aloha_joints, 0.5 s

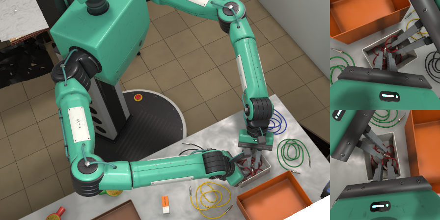R joints 100 48 -110 90 -72 47 -22, 707 -234 34, 30 44 -85, 83 -56 0, 14. L joints 92 -3 -102 54 -68 50 -22, 728 -192 28, 15 -53 -84, -95 -30 1, 14. Torso joints 565. Camera 914 -834 1443, -34 42 -84, 88 47 -12
[1.611, -0.048, -1.784, 0.943, -1.193, 0.872, -0.382, 0.13, 1.752, 0.845, -1.919, 1.564, -1.249, 0.828, -0.385, 0.13, 0.565]

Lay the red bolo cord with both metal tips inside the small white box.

[1.640, -0.044, -1.769, 0.951, -1.185, 0.897, -0.373, 0.13, 1.780, 0.852, -1.904, 1.571, -1.239, 0.864, -0.377, 0.13, 0.565]
